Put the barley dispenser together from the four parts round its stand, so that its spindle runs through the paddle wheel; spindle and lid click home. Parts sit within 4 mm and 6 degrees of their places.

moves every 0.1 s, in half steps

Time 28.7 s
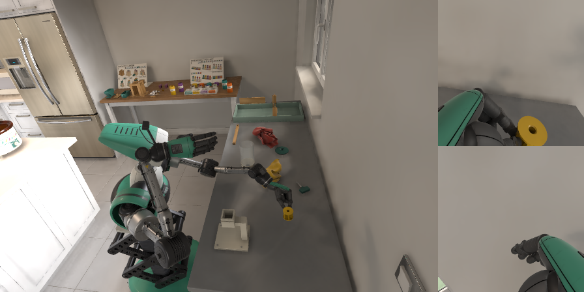C532 R471614449557520579582479446096t515488623i521606624m504606625r487607622l472604602e440677376 L551715442505563422400501494000t515459625i516446626m506456564r490458558l478459552e460714528

R506504501 L500508500
L502504500500498500500
L502496500
hold
hold
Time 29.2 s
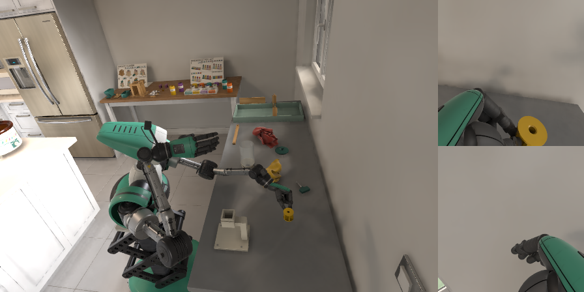C532 R472615449557521579582479446096t515488623i521606624m504606625r487607622l472604602e441679377 L551717442505563422400500494000t515459625i516446626m506456564r490458558l478459552e459715526

B499500494
B497499481
B494499464
B492499448
B490499436
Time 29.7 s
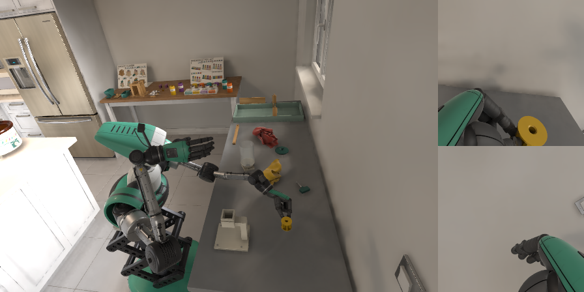C532 R467615441564521574577479439096t515488623i521606624m504606625r487607622l472604602e429679371 L545717426498563422400500503000t515459625i516446626m506456564r490458558l478459552e460715518

B488498429
B488498428
B489498431
B491499440
B492499453
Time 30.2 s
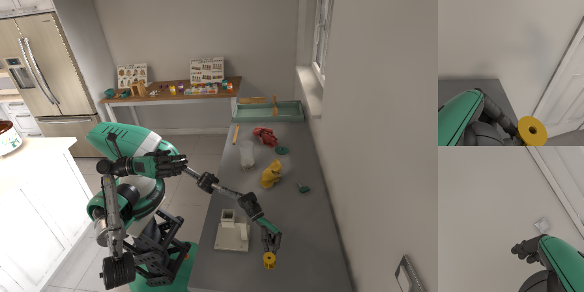C532 R448615419580521557560479423096t515488623i521606624m504606625r487607622l472604602e396679361 L521717387480563425403500526000t515459625i516446626m506456564r490458558l478459552e460715496

B495499470
hold
Lt502492497r500499499
hold
hold
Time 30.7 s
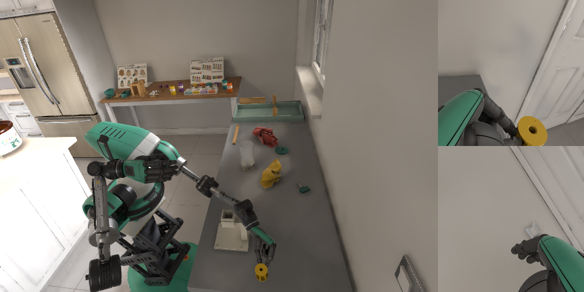C532 R443615415583521552556479420096t515488623i521606624m504606625r487607622l472604602e388679359 L514717379476563426405500531000t515459624i516446626m506456564r490458557l478459552e460715491

hold
hold
hold
hold
L489486511503504495500
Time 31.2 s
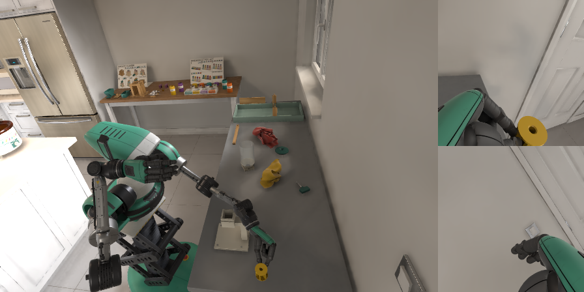C532 R443615415583521553556479420096t515488623i521606624m504606625r487607622l472604602e388678359 L514717379476563426405500531000t515459624i516446626m506456564r490458557l478459552e460715491

L477474521508508490500
L470466527512514482500e519496530
L471468524515520477500e526482534
L474468526515522473500e527478532
L474468526517522472500
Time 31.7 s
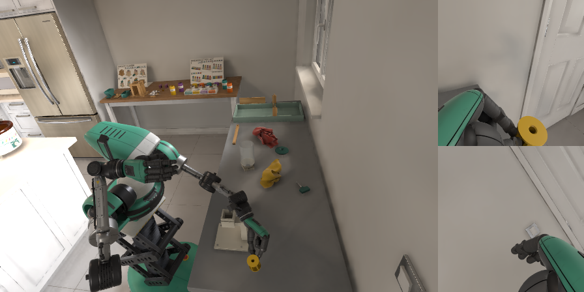C532 R443615415582521553556479420096t515488623i521606624m504606625r487607622l472604602e388678359 L508710385479573436410512543000t515459624i516446626m506456564r490458557l478459552e464713498

L473468528519524472500
L473468530519524472500
L473472530517524472500
L474472532517522472500
L476472534518522474500
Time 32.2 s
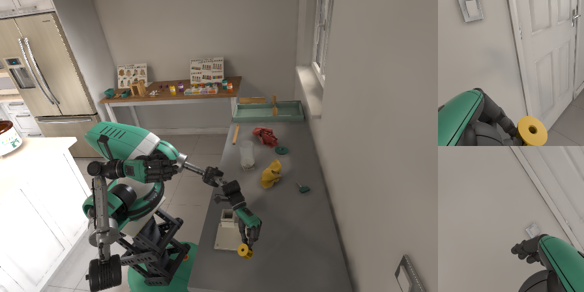C532 R443615415582521553556479420096t515488623i521606624m504606625r487607622l472604602e388679359 L502704393488587451425524562000t515459624i516446626m506456564r490458557l478459552e468709504

L476472534518522474500
L476476534519522472500
L477478535519524472500
L479476535517524472500e509488516
L479478537518522474500
